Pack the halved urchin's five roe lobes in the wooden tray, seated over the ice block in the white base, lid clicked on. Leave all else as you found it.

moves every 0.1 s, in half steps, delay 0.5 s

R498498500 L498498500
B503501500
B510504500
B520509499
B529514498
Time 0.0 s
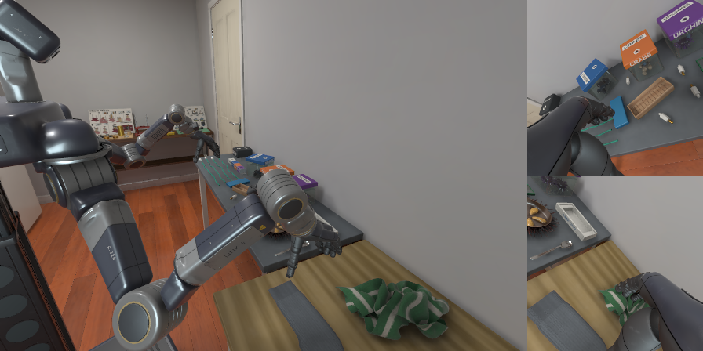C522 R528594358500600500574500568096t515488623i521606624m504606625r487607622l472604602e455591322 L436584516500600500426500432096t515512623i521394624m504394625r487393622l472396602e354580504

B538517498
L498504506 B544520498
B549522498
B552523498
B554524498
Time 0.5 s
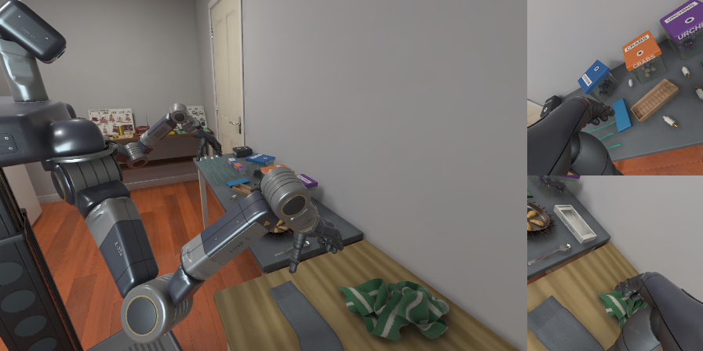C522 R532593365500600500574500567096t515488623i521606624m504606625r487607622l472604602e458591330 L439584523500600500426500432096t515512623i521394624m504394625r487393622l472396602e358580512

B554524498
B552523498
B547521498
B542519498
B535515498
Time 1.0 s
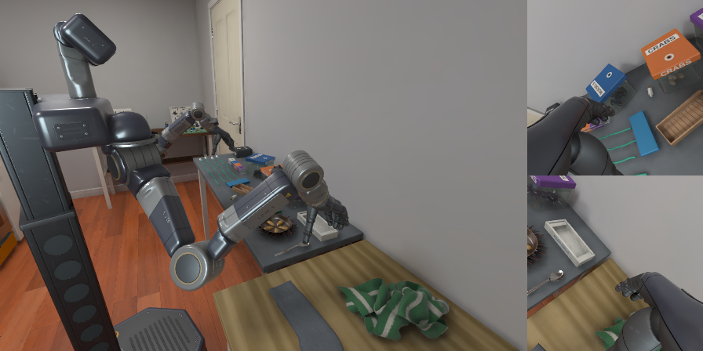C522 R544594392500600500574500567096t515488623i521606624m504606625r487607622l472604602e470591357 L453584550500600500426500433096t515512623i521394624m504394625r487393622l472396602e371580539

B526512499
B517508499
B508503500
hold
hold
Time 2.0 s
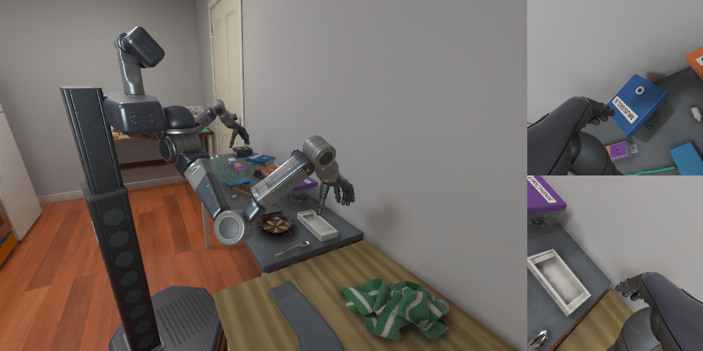C522 R557593420500600500575500566096t515488623i521606624m504606625r487607622l472604602e483591385 L467584579500600500425500434096t515512623i521394624m504394625r487393622l472396602e385580569

hold
hold
Li499500500m500513500r500505501
Li497500500m500539491r500528499l501515506
Li495500500m501556468r501560478l505546502
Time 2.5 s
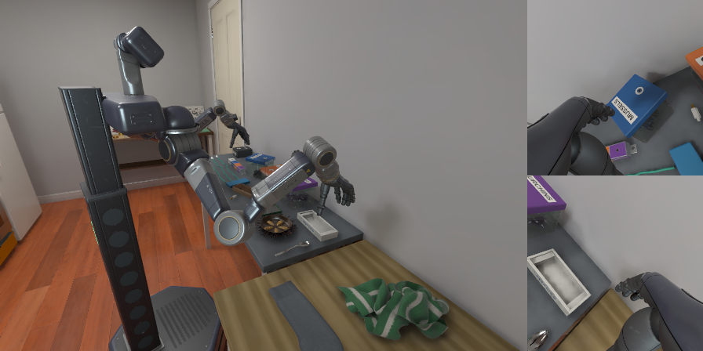C522 R557594420500600500575500566096t515488623i521606624m504606625r487607622l472604602e483591386 L467584580500600500425500434096t515512623i521394624m504394625r487393622l472396602e385580569

Li495500500m502545454r502558452l507563477
Lm502521461r504532448l506545454
Lr502507468l503516461
Ll501501482
Lr500500498l500499493
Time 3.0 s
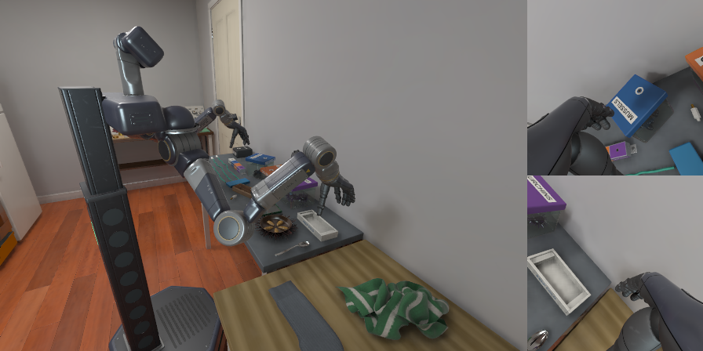C522 R557594420500600500575500566096t515488623i521606624m504606625r487607622l472604602e483591386 L467584580500600500425500434082t515512623i518395624m504435614r486428618l473416609e385580569

Lr500500499
hold
Rt500496499i500505498m500502499r500501500
Rt498488494i500514493m500509495r500506497l500502498
Rt501481489i500516490m500515491r500513492l499509494
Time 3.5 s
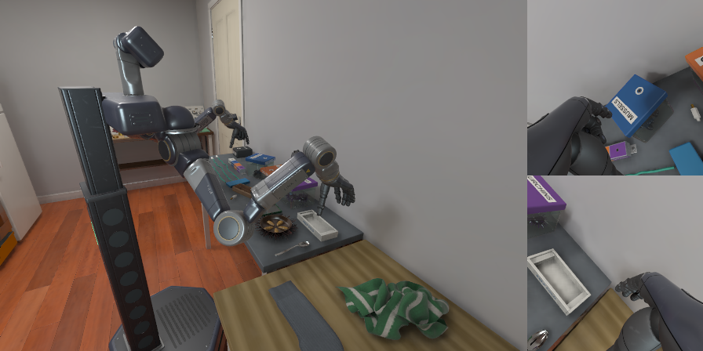C522 R557594420500600500575500566096t515488623i521606624m504606625r487607622l472604602e483591386 L467584580500600500425500434072t515512623i515395624m506456575r490460567l479461563e385580569

Rt502481487i500519485m500516489r500516489l499513490
Rt500487489m500515488r500516487l497519483
Rt502494493m500509492l498513487
Rt499498497m500505495r500507494
Rt498500499m500502498l500503496
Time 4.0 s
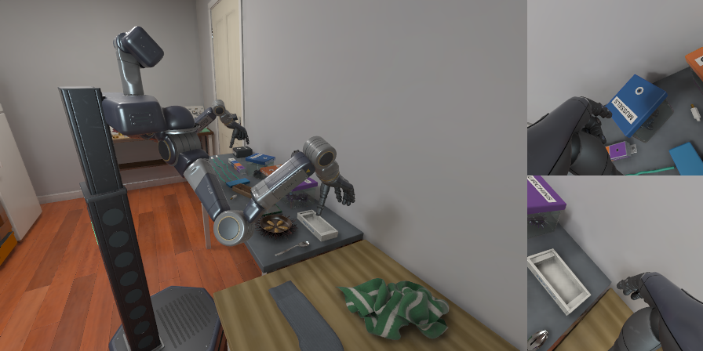C522 R557594420500600500575500566096t514476617i521617619m504615620r487613618l472606601e483591386 L467584580500600500425500434072t515512623i515395624m506456575r490460566l478461560e385580569

Rt499500499
hold
R496498502t501503503i500496503m500497503r500497503l501497503
R489498513t500504505i500495504m500495504r500495504 L486500503
R480498527m500495504r500495504 L471500506
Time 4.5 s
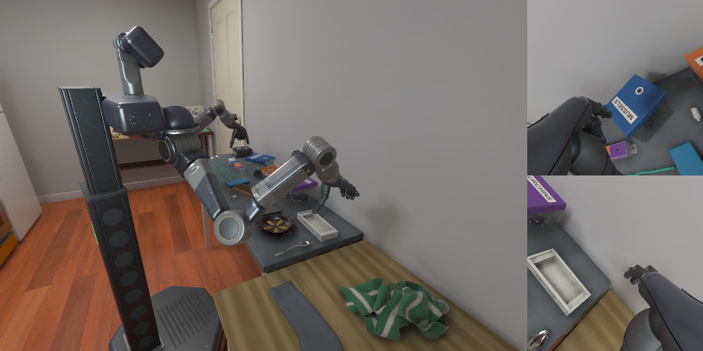C522 R557594420500600500575500566096t515464607i521630607m504630608r487630605l470624585e483591386 L467584580500600500425500434072t515512623i515395624m506456575r490460566l478461560e385580569

R464496549500502500500i500501500m500501500 L447500508
R448494572t500503502i500497502m500499501 L425498512
R440492584t501500500i500499501 L411498515
R439492586500502500500t500503501i500497502e504514524 L404500517
R439494588t500499500i500501500e508510525 L404500517
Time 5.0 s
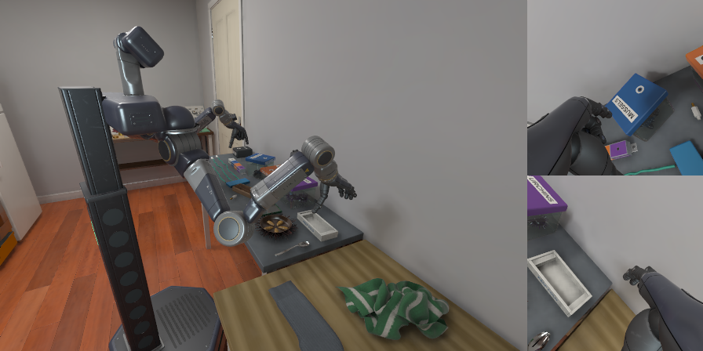C522 R555593423500600500575500566096t515467610i521625611m504626612r487626608l471619591e482592387 L464584580500600500425500434072t515512623i515395624m506456575r490460566l478461560e383581569

R441494588500502500500e512506529 L407500515
R441494586t500499500i500501500e518504533 L411498513
R439494586500502500500e521502538 L417498512e435506485
R439494586i500499500e525498542 L437500509e438494491
R441494586502502500500e529492546 L459500507e458494493
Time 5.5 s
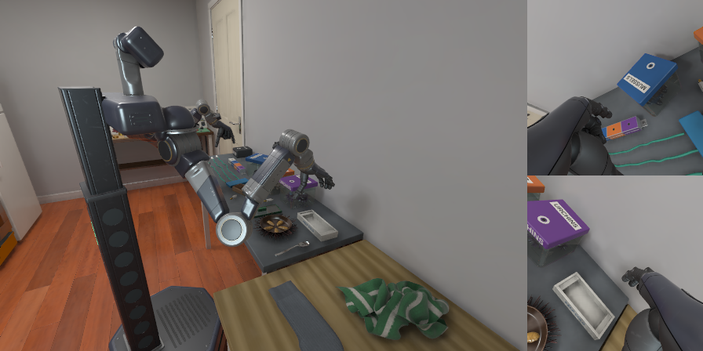C522 R540592446500600500576500565096t515470612i521624612m504625613r487625609l471619591e483597393 L441584585500600500425500434072t515512623i515395624m506456575r490460566l478461560e366588567

R441496586 L482498503
R442496584500502502500 L496498500
R444498584
R441502586500502500500
R440506584e519486570
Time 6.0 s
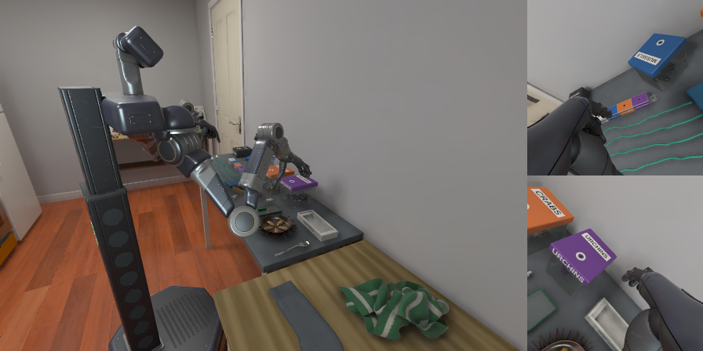C522 R524591471500600500577500563096t515469612i521624612m504625613r487625609l471619591e489597404 L422584588500600500425500434072t515512623i515395624m506456575r490460566l478461560e350590563

R440510584502502500500e515484569
R442516584
R444518584500502500500
R444518582
R442520582502502500500
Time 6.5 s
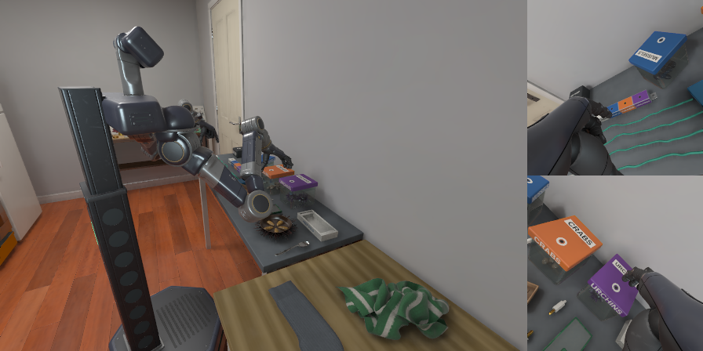C522 R508591495500600499579500562096t515469612i521624612m504625613r487625609l471619591e496593423 L421584588500600500425500434072t515512623i515395624m506456575r490460566l478461560e350590563

R442520582502502500500e484486573
R442518582e482480575
R444518584502502500500e474482574
R442520584502502500500
R442518582
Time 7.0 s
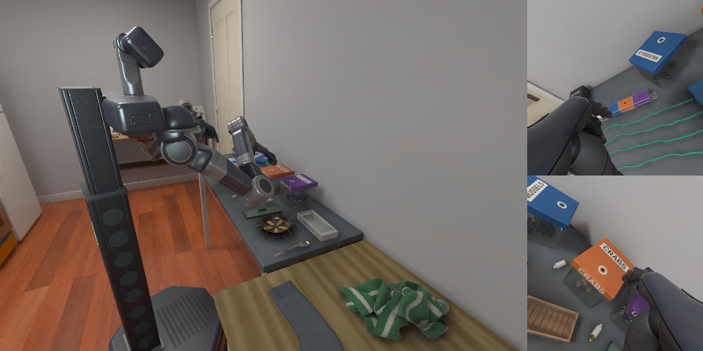C522 R492596519500600500580501560096t515469612i521624612m504625613r487625609l471619591e496590445 L421584588500600500425500434072t515512623i515395624m506456575r490460566l478461560e350590563

R444520580502502500500
R446528578
R450542572502502500500e456486553
R462562553
R476576532
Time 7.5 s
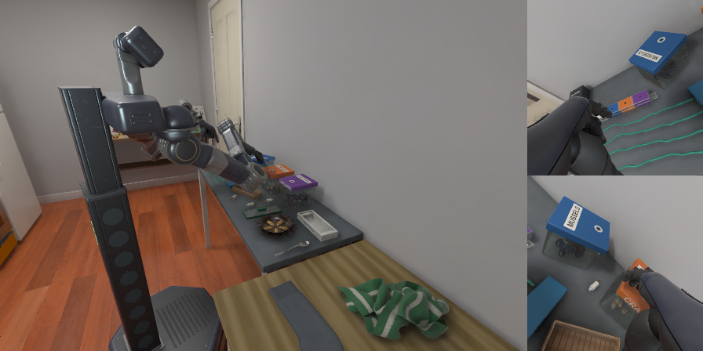C522 R476602544500600499581501559096t515469612i521624612m504625613r487625609l471619591e488585466 L421584588500600500425500434072t515512623i515395624m506456575r490460566l478461560e350590563

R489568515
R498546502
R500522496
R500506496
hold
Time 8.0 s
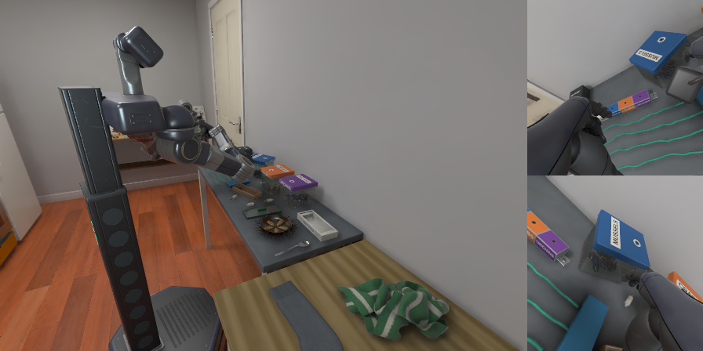C522 R464617561500600500582500558096t515469612i521624612m504625613r487625609l471619591e476585477 L421584588500600500425500434072t515512623i515395624m506456575r490460566l478461560e350590563

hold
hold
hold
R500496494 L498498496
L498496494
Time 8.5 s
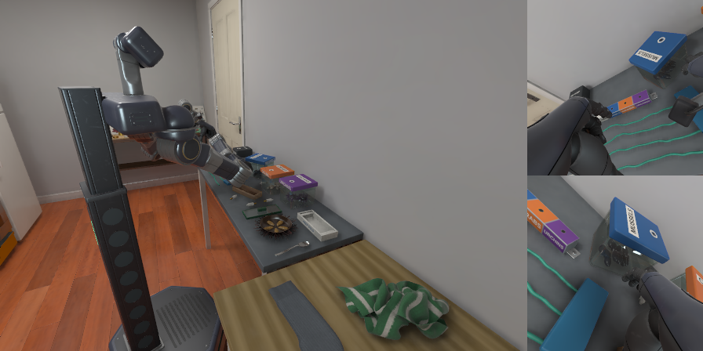C522 R464623562500600500582500558096t515469612i521624612m504625613r487625609l471619591e475587476 L421584588500600500425500434072t515512623i515395624m506456575r490460566l478461560e350590563

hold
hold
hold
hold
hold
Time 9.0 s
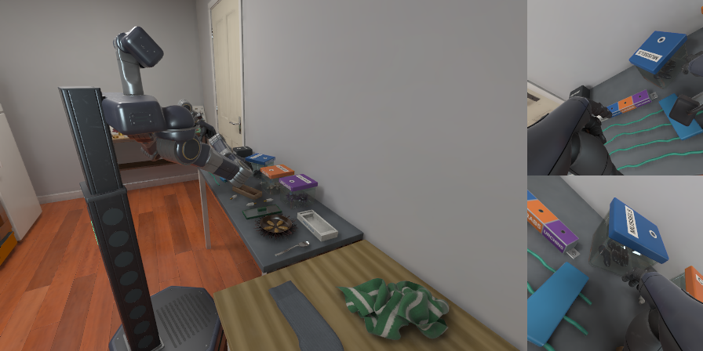C522 R464623562500600500582500558096t515469612i521624612m504625613r487625609l471619591e475588476 L421584588500600500425500434072t515512623i515395624m506456575r490460566l478461560e350590563

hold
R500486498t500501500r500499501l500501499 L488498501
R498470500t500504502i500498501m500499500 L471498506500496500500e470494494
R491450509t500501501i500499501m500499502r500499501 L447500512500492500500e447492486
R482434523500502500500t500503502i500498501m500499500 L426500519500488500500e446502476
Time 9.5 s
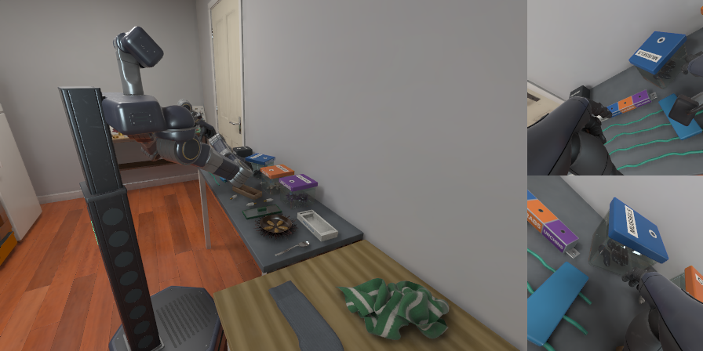C522 R464623562500600500582500558096t515469612i521624612m504625613r487625609l471619591e475588476 L421584588500600500425500434072t515512623i515395624m506456575r490460566l478461560e350590563

R473434540t500508504i500496502m500498501 L414498522500486500500e440500467
R464450553t500499499i500501500m500499500 L410498523500486500500e435494463
R462492557i500502500m500500501 L410498523500484500500e445500462
R464536555500502498500i500502499 L412498523500484500500e459506465
R475562540 L416498522500486500500
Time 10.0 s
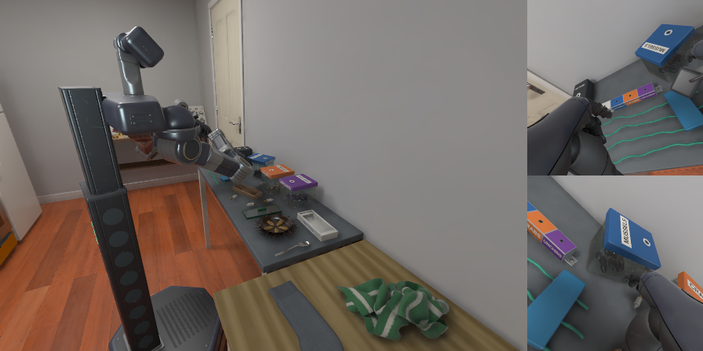C522 R463613565500600500582500557096t515471613i521623613m504624614r487624610l471619591e474582481 L410584591500600500429500429072t515512623i515395624m506456575r490460566l478461560e340589559

R486570521 L422498520500488500500
R495556508 L443498514502490502500
R500536500 L465498507502494502500
R500516496 L484498503
R500504496500500500500
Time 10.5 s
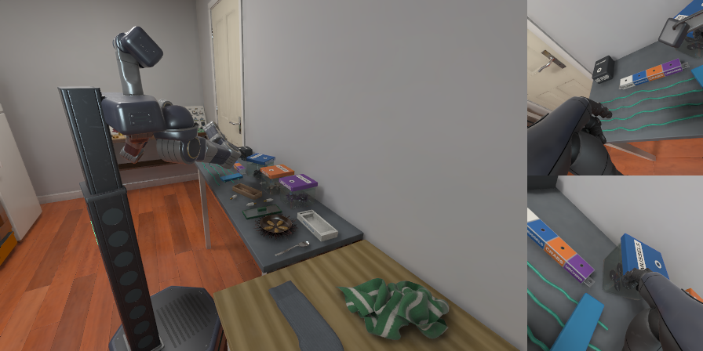C522 R453614580500600499583500556096t515471613i521623613m504623614r487624610l471619591e460574492 L385584599501600500440500420072t515512623i515395624m506456575r490460566l478461560e326590549

hold
L500498496
hold
hold
hold
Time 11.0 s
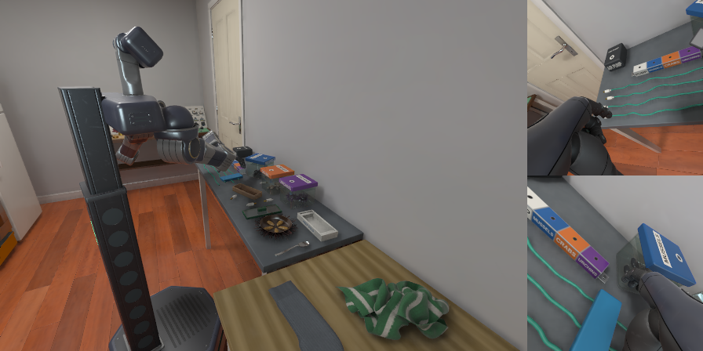C522 R453623581500600500583500556096t515471613i521623613m504623614r487624610l471619591e458576491 L376584602500600500444500417072t515512623i515395624m506456575r490460566l478461560e324591546

hold
R500512496
R498528496
R498542496
R500548496502500500500e494510496
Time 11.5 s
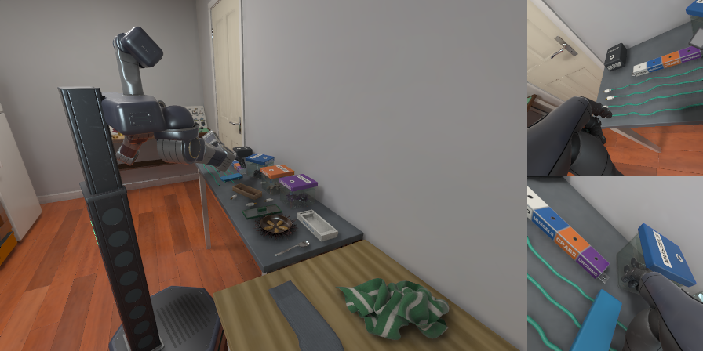C522 R453623581500600500583500556096t515471613i521623613m504623614r487624610l471619591e458576492 L376584602500600500444500417072t515512623i515395624m506456575r490460566l478461560e324591546

R498538496
R500524496
R498510498
hold
hold
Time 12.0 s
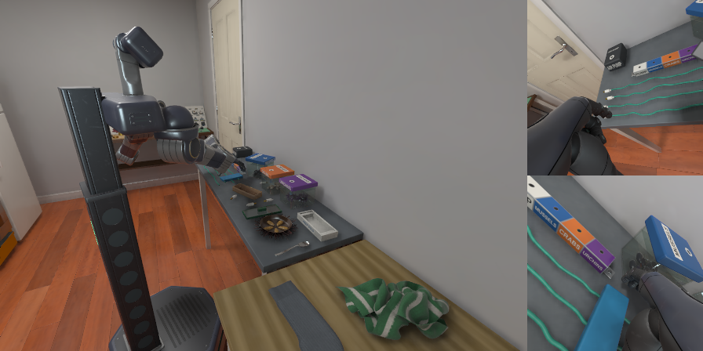C522 R452632581500600500583500556096t515471613i521623613m504623614r487624610l471619591e457579491 L376584602500600500444500417072t515512623i515395624m506456575r490460566l478461560e324591546

hold
R502498496
hold
hold
Rt500502501i500496503m500496503r500496503l500496504
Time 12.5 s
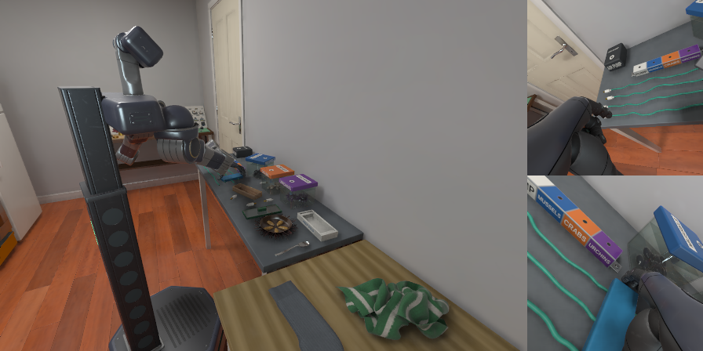C522 R452636581500600500583500556096t515471613i521623613m504623614r487624610l471619591e456580490 L376584602500600500444500417072t515512623i515395624m506456575r490460566l478461560e324591546

Rt500508505i500488508m500488508r500488508l500490509
Rt500510506i500488508m500488508r500489508l500495505
Rt500507505i500499501m500495503r500496503l500495504
Rt500500501i500499499m500501498l500499501
Rt499502500i500497500m500500498r500498501
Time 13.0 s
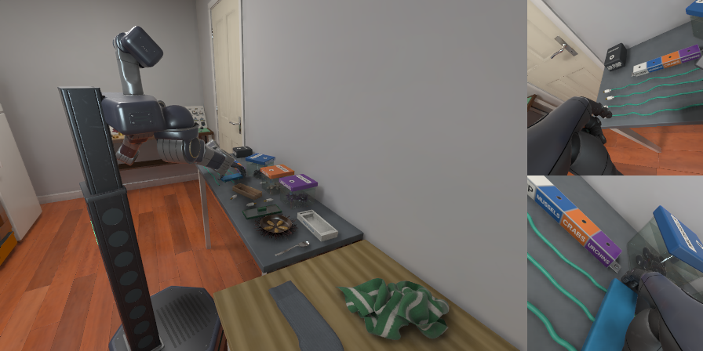C522 R452636581500600500583500556096t515471613i521622614m504622615r487623611l472618592e456580490 L376584602500600500444500417072t515512623i515395624m506456575r490460566l478461560e324591546

Rt499505501i500494502m500498499r500498501
hold
Rt499507503i500492505m500494503l500497502
Rt499505502r500497501
Ri500490505
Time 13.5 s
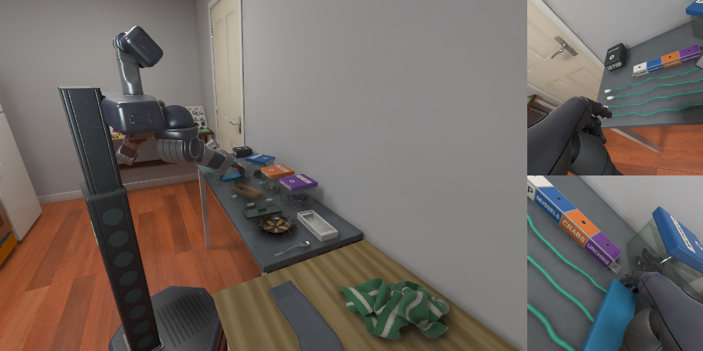C522 R453636581501600500583499556096t515474616i521617617m504617619r487617616l471610599e456580490 L376584602500600500444500417072t515512623i515395624m506456575r490460566l478461560e324591546

Rt498504501i500490504r501497501
hold
hold
Rt496503501
hold
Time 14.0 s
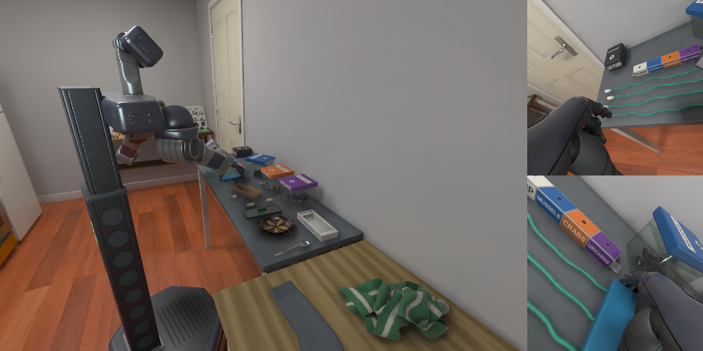C522 R452635581501600501583499556096t516478617i521618618m504617620r487617616l471607600e456580490 L376584602500600500444500417072t515512623i515395624m506456575r490460566l478461560e324591546

hold
hold
hold
hold
hold
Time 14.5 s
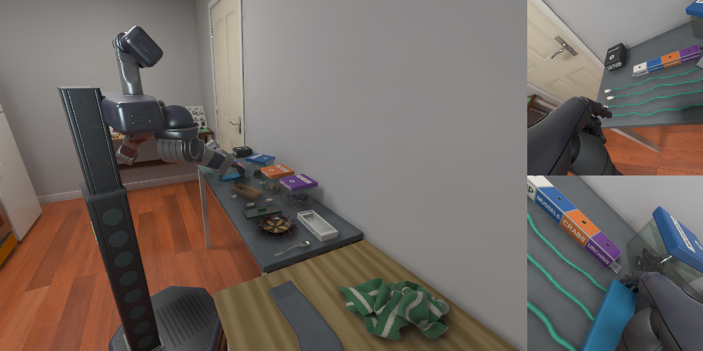C522 R452635581501600501583499556096t515477617i521617618m504617620r488617616l471607601e456580490 L376584602500600500444500417072t515512623i515395624m506456575r490460566l478461560e324591546

hold
hold
hold
hold
hold
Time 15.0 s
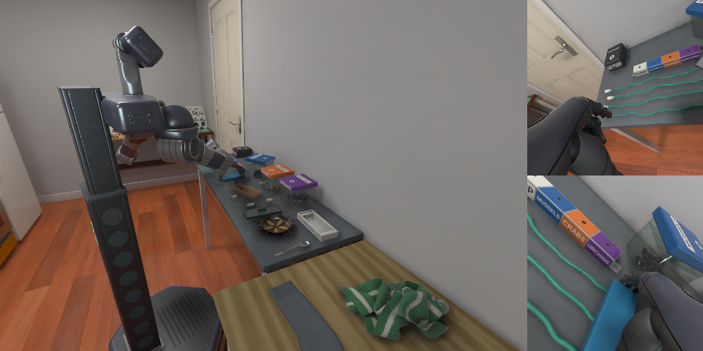C522 R452635581501600501583499556096t515477617i521617618m504617620r488617616l471607601e456580490 L376584602500600500444500417072t515512623i515395624m506456575r490460566l478461560e324591546

hold
hold
hold
Rt497503500i500489504m501494501r500498501
hold
